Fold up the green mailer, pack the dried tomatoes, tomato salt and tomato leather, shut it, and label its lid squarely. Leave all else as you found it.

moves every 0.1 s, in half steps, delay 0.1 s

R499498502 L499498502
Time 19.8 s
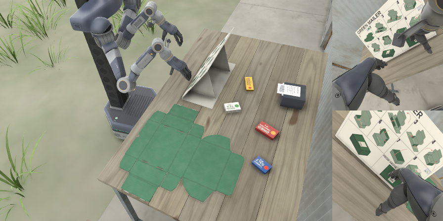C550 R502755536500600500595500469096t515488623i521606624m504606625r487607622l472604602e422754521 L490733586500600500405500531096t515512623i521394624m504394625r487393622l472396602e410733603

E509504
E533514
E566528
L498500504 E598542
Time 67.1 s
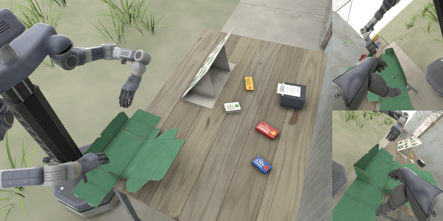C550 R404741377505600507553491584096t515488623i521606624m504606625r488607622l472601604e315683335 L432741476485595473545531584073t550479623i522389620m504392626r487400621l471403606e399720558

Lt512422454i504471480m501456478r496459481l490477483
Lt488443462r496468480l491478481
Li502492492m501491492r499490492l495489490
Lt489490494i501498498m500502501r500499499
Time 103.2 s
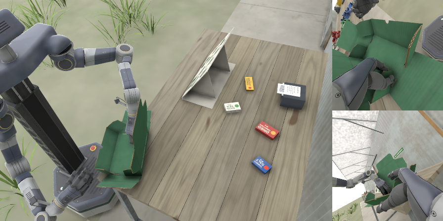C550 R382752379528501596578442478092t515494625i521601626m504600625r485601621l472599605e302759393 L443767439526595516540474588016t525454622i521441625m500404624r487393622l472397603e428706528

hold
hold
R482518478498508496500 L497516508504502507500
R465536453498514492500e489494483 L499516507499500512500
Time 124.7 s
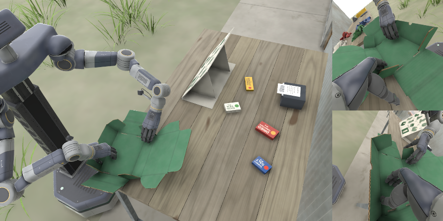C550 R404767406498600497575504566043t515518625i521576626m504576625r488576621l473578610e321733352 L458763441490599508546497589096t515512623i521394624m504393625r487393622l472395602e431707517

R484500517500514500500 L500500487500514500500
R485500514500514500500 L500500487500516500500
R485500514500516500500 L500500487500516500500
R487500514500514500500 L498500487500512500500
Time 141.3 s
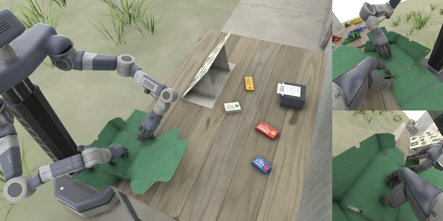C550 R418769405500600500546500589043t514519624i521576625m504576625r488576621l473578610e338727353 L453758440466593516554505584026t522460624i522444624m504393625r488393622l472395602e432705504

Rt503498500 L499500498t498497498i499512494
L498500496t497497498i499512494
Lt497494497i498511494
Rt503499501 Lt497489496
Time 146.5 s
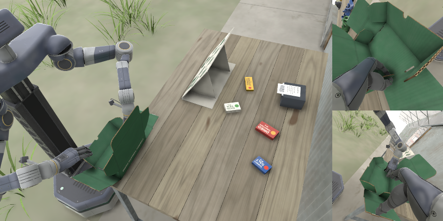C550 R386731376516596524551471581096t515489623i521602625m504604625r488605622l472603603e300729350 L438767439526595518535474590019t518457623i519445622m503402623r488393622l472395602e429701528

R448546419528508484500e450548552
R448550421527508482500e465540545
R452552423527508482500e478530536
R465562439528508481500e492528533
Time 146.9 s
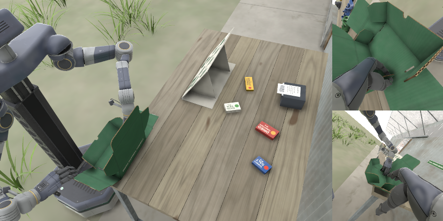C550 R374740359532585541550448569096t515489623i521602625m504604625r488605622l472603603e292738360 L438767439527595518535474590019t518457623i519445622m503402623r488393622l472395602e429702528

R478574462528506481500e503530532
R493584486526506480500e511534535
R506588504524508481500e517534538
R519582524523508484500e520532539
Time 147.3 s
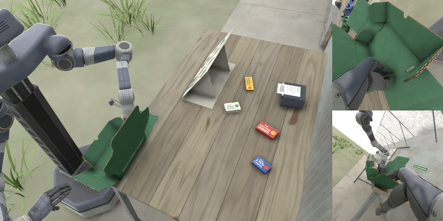C550 R370758353549566557542425551096t515489623i521602625m504604625r488605622l472603603e294746368 L438767439527595518535473590019t518457623i519445622m503402623r488393622l472395602e429701528

R528570542518506486500
R533544555512502492500
R534518561509498500500
R527498553517494507500
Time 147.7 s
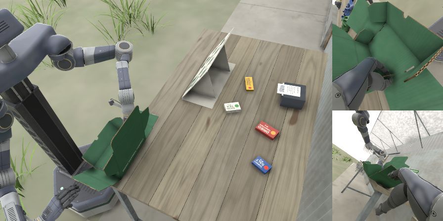C550 R376768362555556562538417541096t515489623i521602625m504604625r488605622l472603603e297752377 L438767439527595518535474590019t518457623i519445622m503402623r488393622l472395602e429701528

R521484541525490510500
R515480533530488511500
R513482529532488510500
R513484529532490510500e508504503
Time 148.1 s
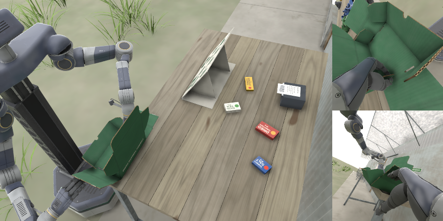C550 R379765372545546576541413528096t515489623i521602625m504604625r488605622l472603603e300754379 L438767439527595518535474590019t518457623i519445622m503402623r488393622l472395602e429701528

R511486530532490510500e505504506
R510488533532488510500i500503499
R511488535532488510500
R512490537532488510500i500503499
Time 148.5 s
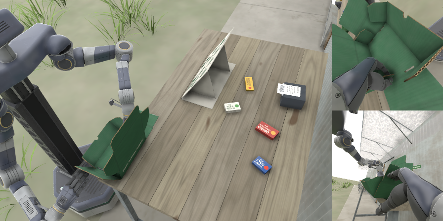C550 R381761379535528589547412510096t515489623i521603625m504604625r488605622l472603603e302755382 L438767439527595518535474590019t518457623i519445622m503402623r488393622l472395602e429701528

R513494543532488510500i500503499
R516496550532490510500
R517500556530490511500i499500500
R513502538519494506500i500499500
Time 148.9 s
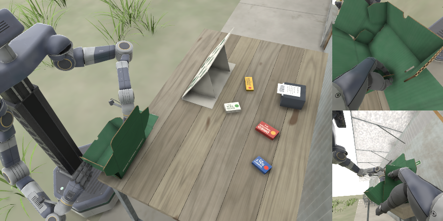C550 R384758390526507596553416492096t515489623i521606624m504605625r488605622l472603603e305758389 L438767439527595518535474590019t518457623i519445622m503402623r488393622l472395602e429701528

hold
Rm501499500
hold
R503500501
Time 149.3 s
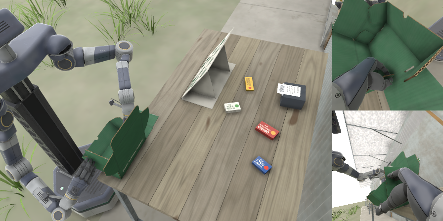C550 R384758393524502597555417488096t515489623i521600626m504605625r488605622l472603603e305758390 L438767439527595518535474590019t518457623i519445622m503402623r488393622l472395602e429701528

Ri500504499m500499500
R503502505504504500500
R505502513510512497500
R507500519514520493500
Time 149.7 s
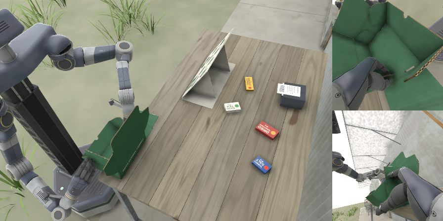C550 R385758394528499596553417483096t515489623i521604625m505604625r488605622l472603603e305759395 L438767439527595518535474590019t518457623i519445622m503402623r488393622l472395602e429701528

R508500521516524492500
R511498521515522495500
R512492519511516495500
R512488514504510495500
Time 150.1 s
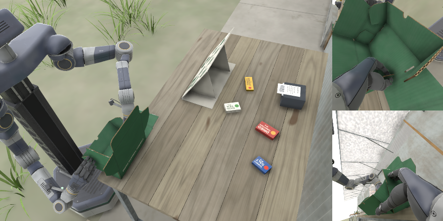C550 R387757398543486589544417466096t515489623i521604625m504604625r488605622l472603603e308761411 L438767439527595518535474590019t518457623i519445622m503402623r488393622l472395602e429701528

R511482508495502496500m499500501
R509484504492498497500
Rt500501500
hold
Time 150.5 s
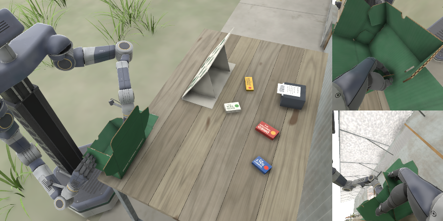C550 R388754399544488589542415468096t515489623i521604625m504605626r488605622l472603603e308761412 L438767439527595518535474590019t518457623i519445622m503402623r488393622l472395602e429701528

R503500501t500502501i500497501m500498500r500498500l500499500
Rt500506502r500500499l500501500
Rt500515503i500491502m500494500r500492500l500495503
R504500500499500503500t500526504i500486503m501491501
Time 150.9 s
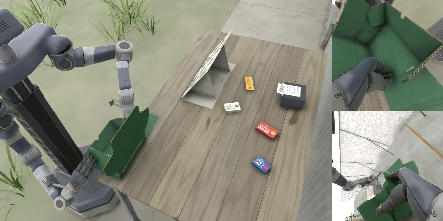C550 R388754399544488589542415468093t515494625i521599626m504604625r488602621l472601604e308761412 L438767439527595518535474590019t518457623i519445622m503402623r488393622l472395602e429701528

R507498501498502505500t501532502i500483502m501488500
R507496501498502505500
R506496499t500518499i499490500m500492500r500497500l500498501
R506496499497500504500t500511498i499492499m499493500r500496500l500497501
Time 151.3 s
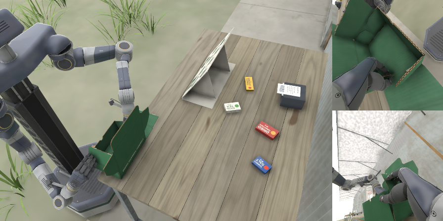C550 R389753399545490588544416468052t517523627i521585628m505594625r488596622l472597606e309761414 L438767439527595518535474590019t518457623i519445622m503402623r488393622l472395602e429701528

R507496501t500514495i500479496m499482500r500493500l500495502
R509496500496500502500t500513493m500478498r500487500l501488502
R509496500496500502500t499509495i500484496m500478498r500480500l500481502
R509498500496500502500t498500499i500495499m500486499r500477500l500477501
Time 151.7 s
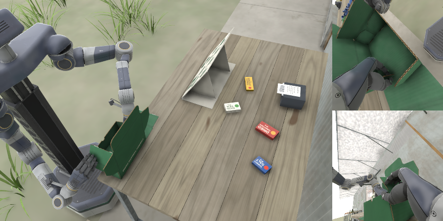C550 R390751398546492589545416470021t518534622i521564624m504576625r488580622l472579609e309761414 L438767439527595518535474590019t518457623i519445622m503402623r488393622l472395602e429701528

R511498499496498502500t497495501i500501500r500486500
R511498499496498500500t497495501i500503501m500496500r500498499 L506526508510500502500
R509500500496498500500t497484502i500511502m500507501r500505499l500503501
Rt498497501i500501501m500500501r500497499l500498500
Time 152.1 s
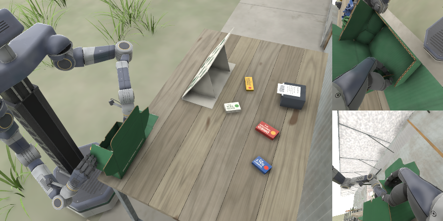C550 R391750398545495589544415472029t517526624i521568625m505571625r488576622l472569610e307761410 L438767439526595517535474590019t518457623i519445622m502402623r488393622l472395602e429702528

Ri500499500r500499500
Rt499504500r500499500
Rr500499500
Rt499502499
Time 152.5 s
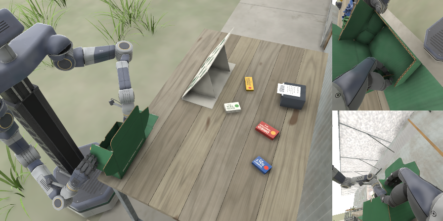C550 R391750398545495589544415473033t516523625i521568625m504572626r488576622l472567610e307761410 L438767439526595517535474590019t518457623i519445622m502402623r488393622l472395602e429702528

R505502502497498499500t499498500i500504501m500501500r500502500l500503500
R506502504495498498500t499491500i500512501m499508500r500507500l500513501
R508502503493498499500t499486500i500517500m500512500r500511500l499520500e491498478
R508500503493498499500t499486499i500514499m500513499l500514499
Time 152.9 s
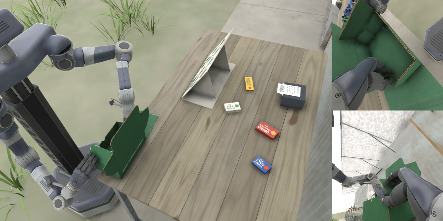C550 R392751398544497590544413476049t516515625i521579626m504580626r488582622l472580611e306761407 L438767439526595517535474590019t518457623i519445622m502402623r488393622l472395602e429702528

R505500502493498499500m500510499l501507499
R505500502493496499500t500496500i500503500m499507499l501504499
R504500500493496499500t499499500m499501500r499501500l500504499
R505502502495498498500m500498500
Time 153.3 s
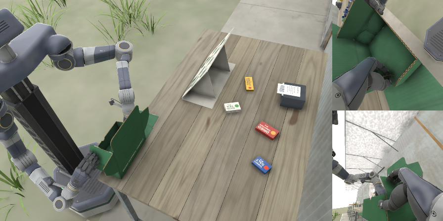C550 R392750398542502591543412481067t516506624i521587625m504590625r488587622l472588609e305760402 L438767439526595517535474590019t518457623i519445622m502402623r488393622l472395602e429702528

R505500502495498498500t499501500l500501500
R505500502495498498500
R505500502495498498500r500499500
Rt498501500
